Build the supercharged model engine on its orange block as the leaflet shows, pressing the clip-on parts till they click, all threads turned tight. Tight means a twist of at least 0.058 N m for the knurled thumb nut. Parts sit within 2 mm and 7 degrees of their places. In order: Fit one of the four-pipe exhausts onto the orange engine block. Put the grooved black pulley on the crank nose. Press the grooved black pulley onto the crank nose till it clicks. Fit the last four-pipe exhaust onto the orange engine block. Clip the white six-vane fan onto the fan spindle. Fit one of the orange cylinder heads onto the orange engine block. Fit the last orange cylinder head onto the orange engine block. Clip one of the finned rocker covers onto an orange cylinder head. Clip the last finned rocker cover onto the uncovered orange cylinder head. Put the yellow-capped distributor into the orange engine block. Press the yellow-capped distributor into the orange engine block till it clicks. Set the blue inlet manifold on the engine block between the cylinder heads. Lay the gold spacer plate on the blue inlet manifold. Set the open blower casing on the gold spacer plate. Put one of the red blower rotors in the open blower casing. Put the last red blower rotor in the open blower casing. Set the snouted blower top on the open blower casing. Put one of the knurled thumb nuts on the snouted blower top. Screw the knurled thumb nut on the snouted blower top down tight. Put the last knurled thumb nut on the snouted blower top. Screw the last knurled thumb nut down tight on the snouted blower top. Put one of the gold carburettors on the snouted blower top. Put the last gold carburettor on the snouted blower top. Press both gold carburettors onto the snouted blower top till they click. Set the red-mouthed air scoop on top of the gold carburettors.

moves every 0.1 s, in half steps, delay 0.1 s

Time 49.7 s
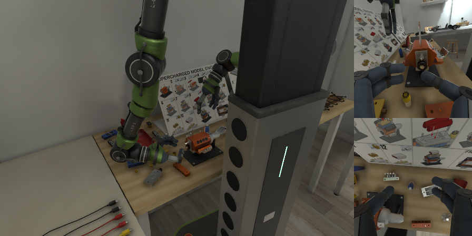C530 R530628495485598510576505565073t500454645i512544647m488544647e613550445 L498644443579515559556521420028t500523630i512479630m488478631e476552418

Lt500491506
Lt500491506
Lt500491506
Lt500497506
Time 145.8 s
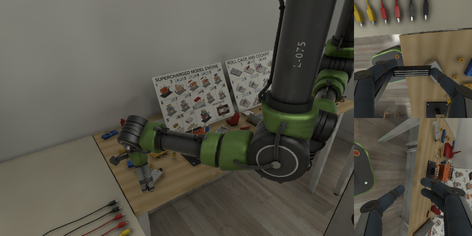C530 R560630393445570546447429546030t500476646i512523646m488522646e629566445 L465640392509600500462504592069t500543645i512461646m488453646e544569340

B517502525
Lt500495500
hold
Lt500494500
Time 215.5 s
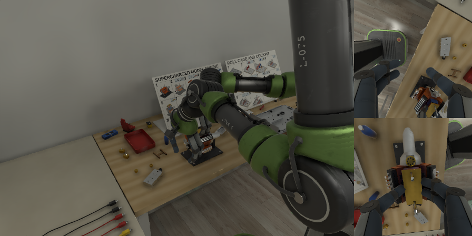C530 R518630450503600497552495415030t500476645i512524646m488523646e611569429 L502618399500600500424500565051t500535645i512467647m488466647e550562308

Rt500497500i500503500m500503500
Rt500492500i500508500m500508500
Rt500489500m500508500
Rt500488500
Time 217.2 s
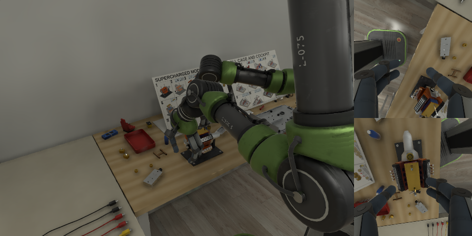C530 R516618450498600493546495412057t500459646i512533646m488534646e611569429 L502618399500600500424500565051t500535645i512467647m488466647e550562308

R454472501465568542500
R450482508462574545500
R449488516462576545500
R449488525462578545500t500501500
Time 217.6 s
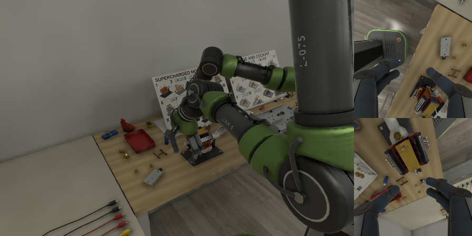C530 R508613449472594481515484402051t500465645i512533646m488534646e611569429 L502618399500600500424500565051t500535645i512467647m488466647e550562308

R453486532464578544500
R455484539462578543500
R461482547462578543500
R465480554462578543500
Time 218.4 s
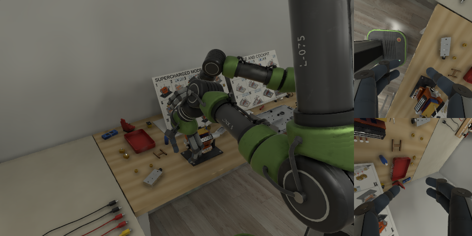C530 R495607464421562495458441432050t500466645i512533646m488534646e612569427 L502618399500600500424500565051t500535645i512467647m488466647e550562308

R502482580463580541500
R509486582463580539500
R517488584462580539500
R527492585462580539500
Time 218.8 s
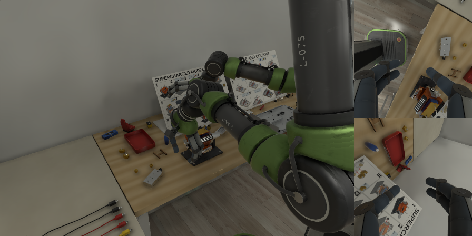C530 R494604477413545520450420466050t500466645i512533646m488534646e613569426 L502618399500600500424500565051t500535645i512467647m488466647e550562308

R535494585462582539500
R542498583462582539500
R549502581462582537500
R557508577462580537500
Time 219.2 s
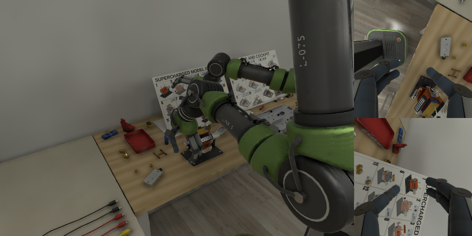C530 R499603491420535549462408503050t500466645i512533646m488534646e614569424 L502618399500600500424500565051t500535645i512467647m488466647e550562308

R562512572460580536500
R568518568460580538500
R574522561460580536500
R578526554460582536500
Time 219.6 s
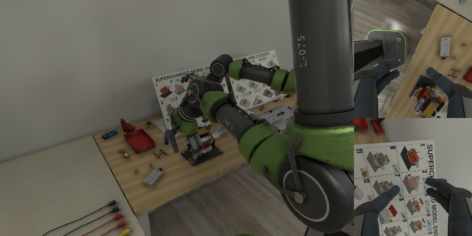C530 R509605503439534572489407534050t500466645i512533646m488534646e614569423 L502618399500600500424500565051t500535645i512467647m488466647e550562308

R580530548460582536500
R581536538460582536500
R582540532460580536500
R583542524460580536500
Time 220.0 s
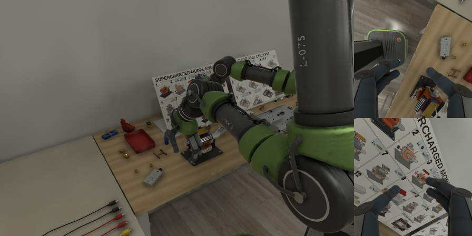C530 R522610511466542585525417551050t500466645i512533646m488534646e614568422 L502618399500600500424500565051t500535645i512467647m488466647e550562308

R580544517460580536500
R577546508458580536500
R573548499458580536500
R569550491458580538500
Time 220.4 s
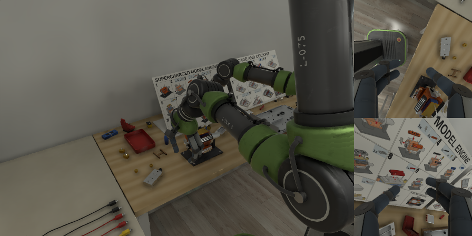C530 R535617513493556582561437548050t500466645i512533646m488534646e615568420 L502618399500600500424500565051t500535645i512467647m488466647e550562308

R565552486458580538500
R558552480458580538500
R553552474458578538500
R547550468458578538500
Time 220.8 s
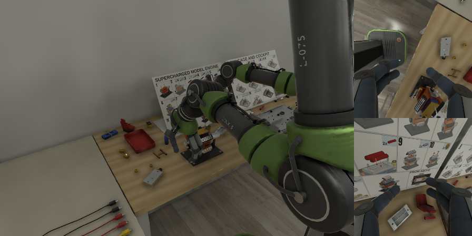C530 R545626511512574566588461528050t500466645i512533646m488534646e615568419 L502618399500600500424500565051t500535645i512467647m488466647e550562308

R540550464458578538500
R532548461458578538500
R523546459458578538500
R517544457458578538500
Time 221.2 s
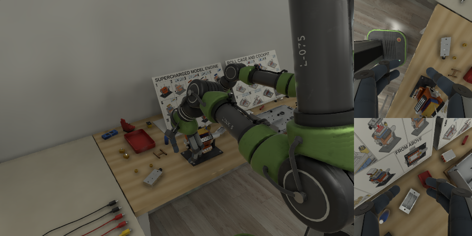C530 R551634505518590541598483495050t500466645i512533646m488534646e614568417 L502618399500600500424500565051t500535645i512467647m488466647e550562308

R509542457457578540500
R504544459458576538500
R497550462460572538500
R494546469466558530500
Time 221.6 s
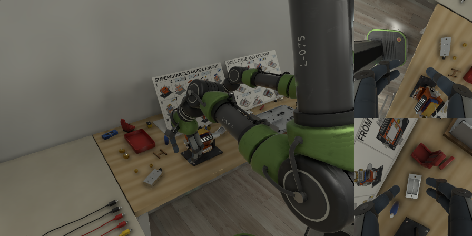C530 R552641498510599513590497457050t500466645i512533646m488534646e614568416 L502618399500600500424500565051t500535645i512467647m488466647e550562308

R495530482479538521500
hold
hold
hold
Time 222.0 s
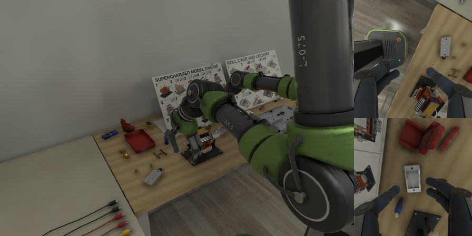C530 R551646495500600500580500439050t500466645i512533646m488534646e613568416 L502618399500600500424500565051t500535645i512467647m488466647e550562308

hold
R501522498
R501544498501500498500
R501556498
R501556498
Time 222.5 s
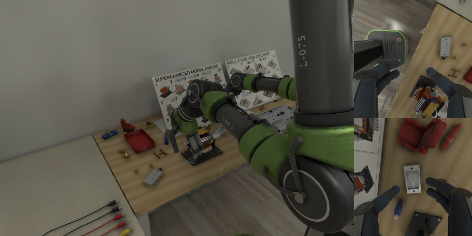C530 R551648495500600500579500439050t500466645i512533646m488534646e613568416 L502618399500600500424500565051t500535645i512467647m488466647e550562308

R501544498
R501532498
R501520498
hold
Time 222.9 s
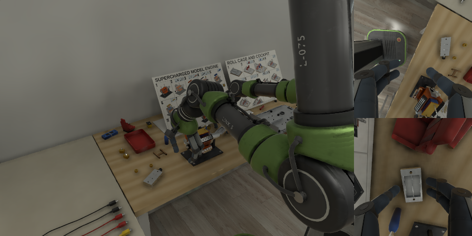C530 R551656495500600500579500439050t500466645i512533646m488534646e611568418 L502618399500600500424500565051t500535645i512467647m488466647e550562308

hold
Rm500499500
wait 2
Rt500508500i500492500m500492500
Rt500512500i500488500m500488500
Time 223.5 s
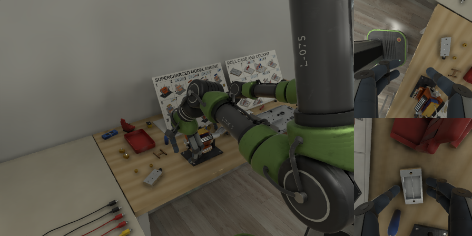C530 R551657494500600500579500439050t500466645i512533646m488534646e611568419 L502618399500600500424500565051t500535645i512467647m488466647e550562308

Rt500512500i500488500m500488500
Rt500506498i500496499m500496499
Rt500517493i500488496m500488496
Rt500528487i500479492m500480492
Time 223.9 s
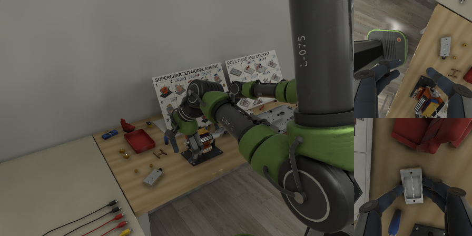C530 R551657495500600500579500439035t500473646i512525647m488525647e611568418 L502618399500600500424500565051t500535645i512467647m488466647e550562308

R502492499t500529487i500477492m500478492
R502474499t500529488i500476492m500476492
R501446502505490497500t500528488i500476491
R501418511512474489500
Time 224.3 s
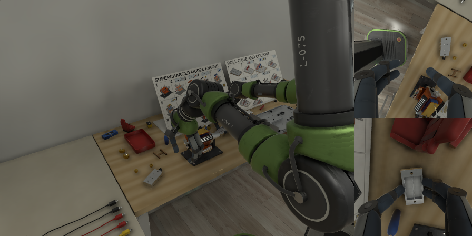C530 R551657494500600500579500439032t500476644i512525646m488525646e611568418 L502618399500600500424500565051t500535645i512467647m488466647e550562308

R498402520523454480500
R498400529531438472500
R497404532537428465500
R494410534540424464500
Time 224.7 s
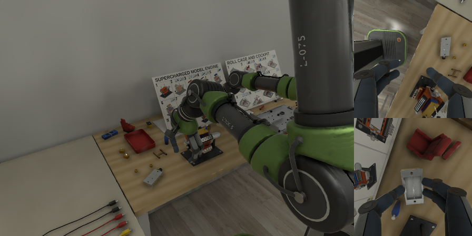C530 R551642498509599513591497459032t500476644i512525646m488525646e614568416 L502618399500600500424500565051t500535645i512467647m488466647e550562308

R490412535540422462500
R484414535542420464500
R478416533542420464500
R470418531544420465500
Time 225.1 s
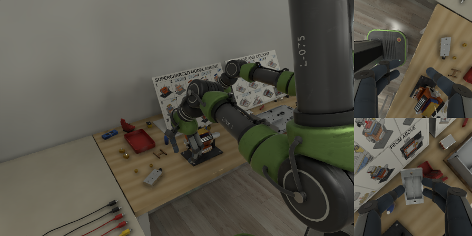C530 R550630503517592537599485493032t500476644i512525646m488525646e615568417 L502618399500600500424500565051t500535645i512467647m488466647e550562308

R465420527544420465500
R458422523544420465500
R453424519544422465500
R446426513544422465500
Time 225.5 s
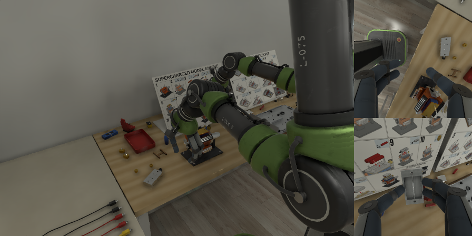C530 R545617508511577563589464528032t500476644i512525646m488525646e616568417 L502618399500600500424500565051t500535645i512467647m488466647e550562308

R442428506544422465500
R438430498544420465500
R434434491542420464500
R432440484542420464500
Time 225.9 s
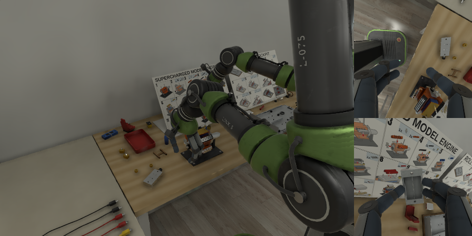C530 R536605511494559580563440549032t500476644i512525646m488525646e616568419 L502618399500600500424500565051t500535645i512467647m488466647e550562308

R430444477542420464500
R428450468542420464500
R428454462542420464500
R428460454541418466500
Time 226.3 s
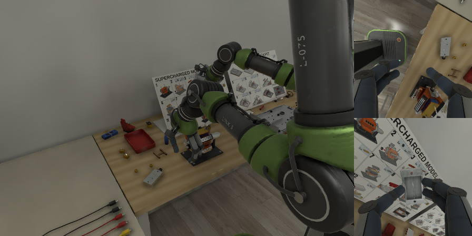C530 R525596508469544584527420553032t500476644i512525646m488525646e616568420 L502618399500600500424500565051t500535645i512467647m488466647e550562308

R430468446542418464500
R432474440542418464500
R436480433542420464500
R440486428540420464500
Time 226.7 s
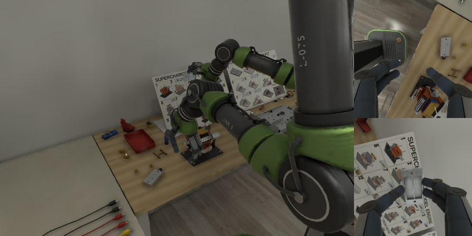C530 R513591500441535573490408537032t500476644i512525646m488525646e617568422 L502618399500600500424500565051t500535645i512467647m488466647e550562308

R445492424540420464500
R452500421540418464500
R459506419540418464500
R466512417540420462500
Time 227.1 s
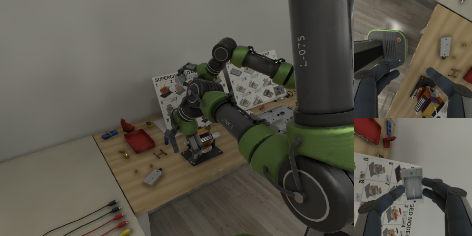C530 R503589489421535551462408506032t500476644i512525646m488525646e616568423 L502618399500600500424500565051t500535645i512467647m488466647e550562308

R473518415540420462500
R481524415538420461500
R489528418539420459500
R496530420539420459500t500527489i500475491m500475491
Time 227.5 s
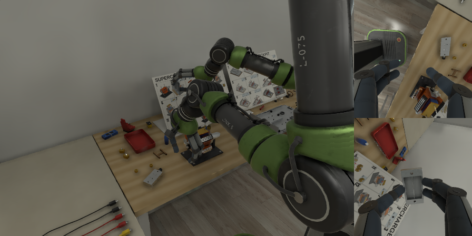C530 R498592475414544523450419468032t500476644i512525646m488525646e616568425 L502618399500600500424500565051t500535645i512467647m488466647e550562308

R504534424539420459500
R511536428539420459500
R518538432539420459500
R524538438540422457500
